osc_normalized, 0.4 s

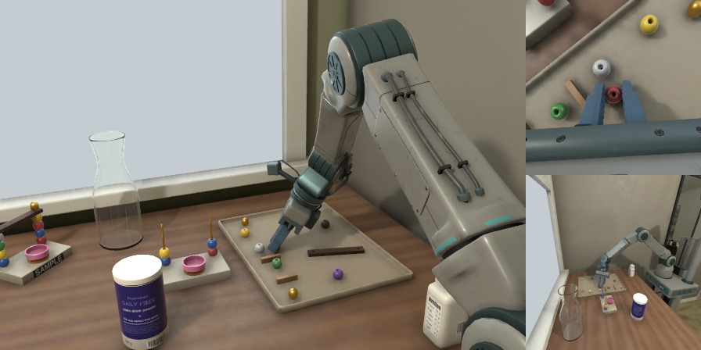R 690 20 24, 26 43 -86, 85 -53 -1, 20. Base. Camera -185 346 541, 88 -30 -36, -33 -94 -2

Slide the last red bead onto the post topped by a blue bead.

[0.001, 0.001, 0.168, 0.000, 0.000, 0.000, 0.70, 0.000, 0.000, 0.000]
